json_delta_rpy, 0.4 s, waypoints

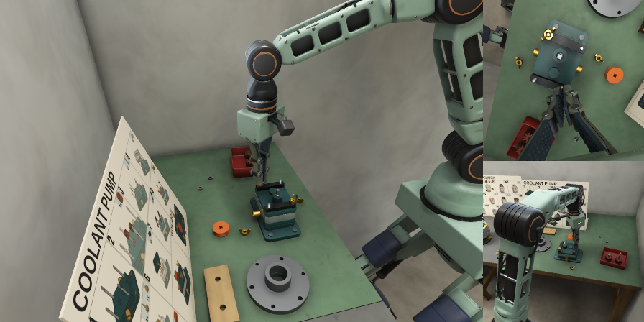R 516 -123 107, 0 0 -100, 81 58 0, 2. Base. Camera 687 426 522, -19 -82 -54, -97 23 -2

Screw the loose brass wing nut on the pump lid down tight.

{"arm": {"position": {"x": 1.0, "y": 0.1, "z": 1.0}, "rotation": {"roll": 0.2, "pitch": -0.2, "yaw": -43.2}, "grip": 0.00}, "base": {"forward": -0.1, "left": 0.0, "turn_left": 0.0}}
